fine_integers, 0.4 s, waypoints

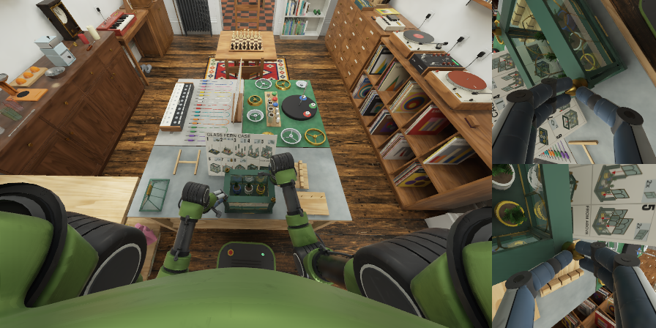R 511 -112 224, 61 4 -79, 79 7 62, 5, tips 0 -11 144, 12 10 146, -12 13 146. L 347 130 225, 44 -42 -79, -58 53 -62, 4, tips 0 11 144, 12 -10 145, -12 -11 146. Base. Camera 96 6 986, 51 3 -86, 5 -100 0
51108,-11172,22350,17698,19185,6524,513,0,-1057,14388,1151,1008,14598,-1152,1323,14634,34701,13039,22503,-11039,25237,-8742,448,0,1107,14386,1152,-1031,14528,-1152,-1071,14631,0,0,0

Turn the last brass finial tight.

51590,-10415,22122,23540,8549,2929,0,0,-870,14308,1152,785,14461,-1151,883,14502,35779,13283,22345,3027,30216,-10450,0,0,506,14186,1151,-779,14445,-1151,-356,14356,-4,-19,-5
